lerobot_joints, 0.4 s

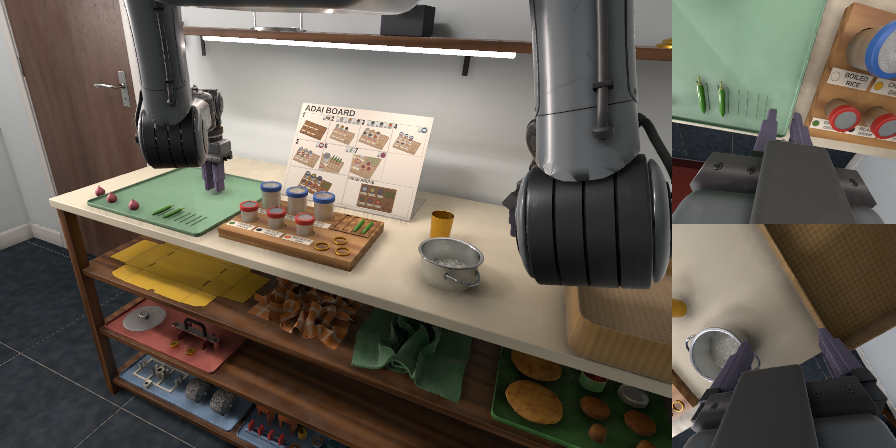R joints -30 13 14 124 -43 -74 64, 315 -337 958, 32 -13 -94, -39 -92 0, 94. L joints -4 -4 36 99 -9 -94 -25, 344 442 902, 0 -1 -100, 4 -100 1, 22. Torso joints 617. Base. Camera -441 -271 1289, 82 38 -43, 43 -90 3
{"right_j1.pos": -29.5, "right_j2.pos": 12.7, "right_j3.pos": 13.8, "right_j4.pos": 124.4, "right_j5.pos": -43.3, "right_j6.pos": -73.5, "right_j7.pos": 63.7, "right_grip.pos": 100, "left_j1.pos": -3.9, "left_j2.pos": -3.9, "left_j3.pos": 35.6, "left_j4.pos": 98.9, "left_j5.pos": -8.7, "left_j6.pos": -93.5, "left_j7.pos": -25.1, "left_grip.pos": 23, "t1.pos": 617.0, "forward.pos": 0.0, "left.pos": 0.0, "turn_left.pos": 0.0}

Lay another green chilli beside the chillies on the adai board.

{"right_j1.pos": -29.5, "right_j2.pos": 12.7, "right_j3.pos": 13.8, "right_j4.pos": 124.4, "right_j5.pos": -43.3, "right_j6.pos": -73.6, "right_j7.pos": 63.7, "right_grip.pos": 100, "left_j1.pos": 1.5, "left_j2.pos": 1.7, "left_j3.pos": 49.8, "left_j4.pos": 87.7, "left_j5.pos": -12.4, "left_j6.pos": -89.8, "left_j7.pos": -35.4, "left_grip.pos": 23, "t1.pos": 616.9, "forward.pos": 0.1, "left.pos": 0.2, "turn_left.pos": 0.0}
